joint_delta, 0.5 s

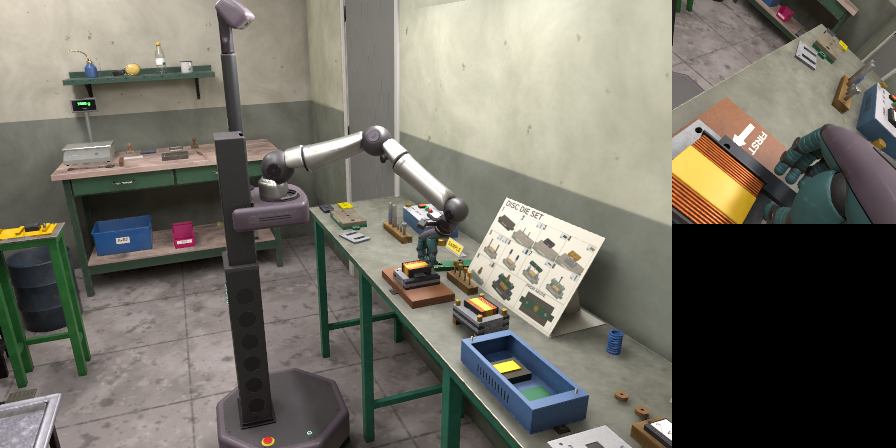R joints 23 76 -33 56 -128 -93 23, 504 -266 921, -4 -1 -100, -17 99 0, 29, tips 15 25 125, 21 69 126, 4 68 125, -13 67 122, -28 66 109. Torso joints 814. Base. Camera -168 -1754 1625, 22 92 -33, 97 -25 -4

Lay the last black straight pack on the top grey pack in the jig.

R499540510393525480582504t500498500i500502500m500502500r500504500l500505500
